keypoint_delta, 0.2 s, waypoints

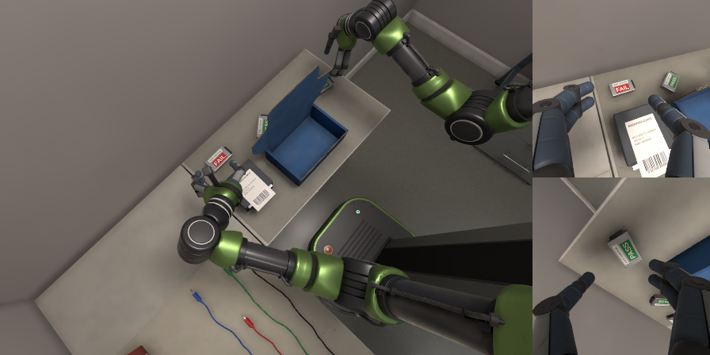R 192 725 611, -21 98 -3, 16 0 -99, 75, tips 0 -47 146, 12 46 147, -12 46 147. L -151 658 212, -31 64 70, 91 0 41, 76, tips 0 47 146, 12 -46 147, -12 -46 147. Base. Camera 847, -3 96 28, 100 3 0

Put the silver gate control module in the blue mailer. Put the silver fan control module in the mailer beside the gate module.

R486539498474500478539499491t500500500i500500500m500500499 L479517602531534462532535485t500499499i500500500m500500500 B500500500
